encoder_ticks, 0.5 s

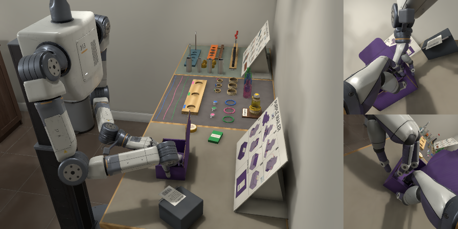R joints 13 16 -26 88 55 -82 -73, 432 -84 850, 0 0 -100, -10 100 0, 4, tips 15 41 123, 21 61 125, 4 61 124, -12 61 120, -28 59 109. L joints -9 4 -61 98 -73 -62 79, 370 -71 897, 54 -2 -84, -84 1 -54, 16, tips 15 -30 124, 20 -58 124, 4 -63 125, -12 -63 122, -28 -66 109. Torso joints 860. Base. Camera 675 -1060 1765, -19 83 -53, 98 20 -3
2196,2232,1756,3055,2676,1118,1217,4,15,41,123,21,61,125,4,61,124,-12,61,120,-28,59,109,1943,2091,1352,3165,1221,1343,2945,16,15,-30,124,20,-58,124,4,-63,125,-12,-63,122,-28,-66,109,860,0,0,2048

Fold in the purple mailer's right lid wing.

2195,2232,1756,3056,2674,1121,1216,0,14,53,118,21,53,123,4,53,121,-12,61,120,-27,57,109,1964,2176,1413,3365,1591,1309,2620,18,15,-30,125,21,-63,125,4,-63,125,-12,-64,122,-27,-66,109,860,0,0,2048
